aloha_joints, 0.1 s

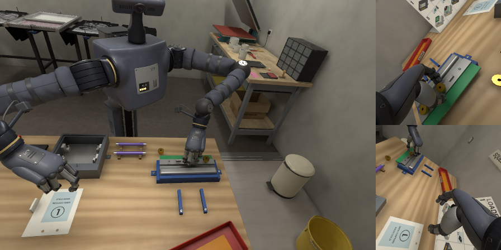R joints 122 115 -99 118 107 -82 -32, 326 -463 200, 0 0 -100, 80 60 1, 62, tips 15 8 125, 24 86 125, 6 86 125, -10 40 66, -22 39 60. L joints 92 28 -106 117 60 -45 41, 432 -34 69, 0 1 -100, -49 87 0, 34, tips 15 -22 125, 24 -71 125, 7 -71 125, -10 -40 66, -22 -39 59. Torso joints 699. Base. Camera 733 -495 670, -46 64 -61, 74 66 13
[1.607, 0.490, -1.858, 2.040, 1.054, -0.782, 0.720, 0.36, 0.015, -0.022, 0.125, 0.024, -0.071, 0.125, 0.007, -0.071, 0.125, -0.010, -0.040, 0.066, -0.022, -0.039, 0.059, 2.125, 2.015, -1.732, 2.053, 1.874, -1.431, -0.552, 0.65, 0.015, 0.008, 0.125, 0.024, 0.086, 0.125, 0.006, 0.086, 0.125, -0.010, 0.040, 0.066, -0.022, 0.039, 0.060, 0.699, 0.000, 0.000, 0.000]

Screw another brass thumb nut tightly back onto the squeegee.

[1.557, 0.430, -1.799, 2.105, 0.829, -1.086, 1.218, 0.36, 0.015, -0.022, 0.124, 0.024, -0.071, 0.125, 0.007, -0.071, 0.125, -0.010, -0.040, 0.066, -0.021, -0.039, 0.060, 2.127, 2.011, -1.723, 2.048, 1.879, -1.440, -0.549, 0.65, 0.015, 0.008, 0.125, 0.024, 0.086, 0.125, 0.006, 0.086, 0.125, -0.010, 0.040, 0.065, -0.021, 0.039, 0.060, 0.695, 0.000, 0.000, 0.000]
